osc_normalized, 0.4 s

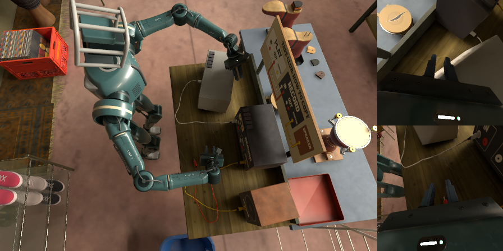R 499 -309 101, 1 76 -65, 100 -4 -3, 26. L 668 92 163, 35 -53 -78, -84 -55 0, 20. Base. Camera 385 -591 1215, 0 35 -94, 100 1 0

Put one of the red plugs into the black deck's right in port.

[0.031, -0.293, -0.308, 0.113, -0.044, 0.203, 0.52, 0.000, 0.000, 0.000, 0.000, 0.000, 0.000, 0.63, 0.000, 0.000, 0.000]
